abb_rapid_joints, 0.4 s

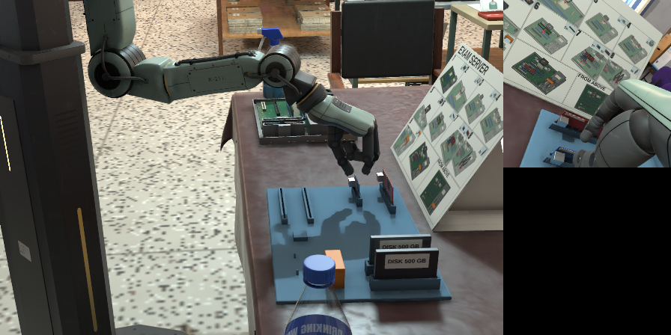R joints 60 -5 106 3 -56 -1, 353 -412 851, 10 -9 -99, 51 -85 13, 4, tips 19 40 148, 21 73 151, 8 52 90, -13 48 79. Torso joints 730. Base. Camera -669 -1157 1398, 64 66 -40, 71 -70 -2
MoveAbsJ [60.0,-5.4,105.9,3.0,-55.9,-0.7], vmax, fine, tool0;
g_MoveTo 4.2;
Set_thumb [19.2,39.5,148.3];
Set_index [21.3,73.3,150.6];
Set_middle [7.8,52.3,89.8];
Set_ring [-13.5,48.2,79.4];
Set_torso [730.4];
Set_base [0.0,0.0,0.0];

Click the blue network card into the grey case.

MoveAbsJ [59.9,-5.4,105.3,2.6,-55.2,-0.1], vmax, fine, tool0;
g_MoveTo 3.9;
Set_thumb [19.3,39.4,148.3];
Set_index [21.3,73.2,150.6];
Set_middle [8.1,52.4,89.4];
Set_ring [-13.5,48.2,79.5];
